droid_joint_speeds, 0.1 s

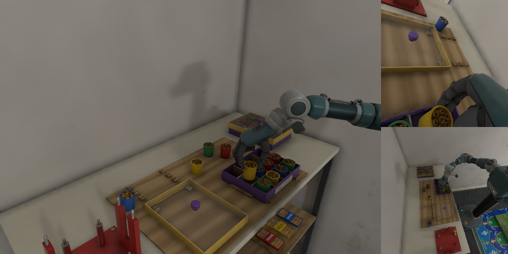R joints 48 64 -50 115 74 -60 -1, 507 -185 948, 1 0 -100, 71 70 0, 36, tips 15 21 124, 23 71 125, 6 72 125, -10 41 58, -22 41 52. Torso joints 708. Base. Camera 138 457 1412, 64 -64 -43, -70 -71 2

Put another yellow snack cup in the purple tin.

[-0.04, -0.01, -0.11, -0.05, -0.07, 0.14, -0.02, 0.78, 0.000, 0.000, 0.000, 0.000, 0.000, 0.000, 0.000, 0.000, 0.000, 0.000, 0.000, 0.000, 0.000, 0.000, 0.000, 0.001, 0.000, 0.000, 0.00]
